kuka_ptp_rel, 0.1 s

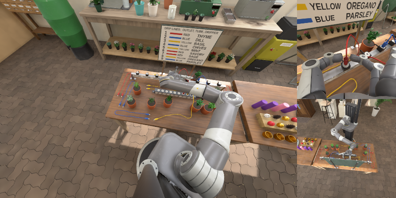R joints 8 91 74 103 59 -113 54, 702 340 148, 90 -8 -43, -7 -100 2, 18, tips 0 -22 158, 30 124 157, 0 19 160, -30 126 156. Torso joints 745. Base. Head 35 61. Camera -6 195 857, 40 28 -87, 57 -82 0

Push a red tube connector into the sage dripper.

GRIP(17.7)
SET_ring({ring_x 0.0, ring_y 0.8, ring_z -1.2})
